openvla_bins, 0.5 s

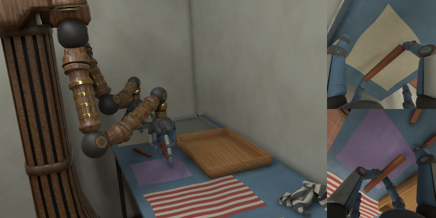R 4 208 1639, 9 96 26, 96 -15 23, 13, tips 0 -16 178, 115 0 177, 0 17 178, -116 0 177. L -161 110 2163, 8 96 26, 25 24 -94, 155, tips 0 90 179, 116 0 177, 0 -84 179, -120 0 176. Base. Camera 725, -8 -96 -26

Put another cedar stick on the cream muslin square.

120 166 143 128 129 128 0 128 128 128 128 128 128 128 128 128 128 128 128 127 147 131 128 128 128 182 128 128 128 128 128 128 128 128 128 128 128 128 128 128 128
